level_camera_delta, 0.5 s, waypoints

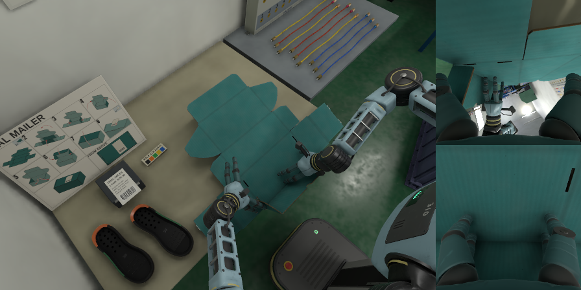R 287 912 399, -29 91 29, 72 0 70, 112, tips 18 -66 131, 19 66 131, -19 67 131, -19 -66 131. L 92 845 305, 44 63 64, -52 -40 75, 112, tips 19 91 116, 19 -95 113, -19 -95 112, -19 94 113. Base. Camera 1722, -1 88 48, 100 1 0

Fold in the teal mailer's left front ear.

R499504501t500499500i500498501m500497502r500501501 L556521527496487490500t500504497i500501501m500501501r500500500 B500500500
